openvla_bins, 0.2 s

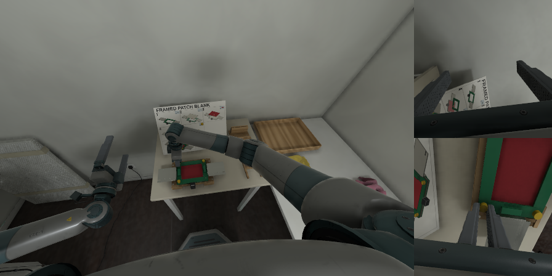R -169 144 813, -12 64 76, 15 76 -63, 15. L -387 46 614, -15 -77 63, 0 -63 -78, 128. Base. Head -8 51. Camera 858, 0 -63 -78

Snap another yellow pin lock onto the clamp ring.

128 131 132 128 128 128 0 128 128 128 128 128 128 255 128 128 128 128 128
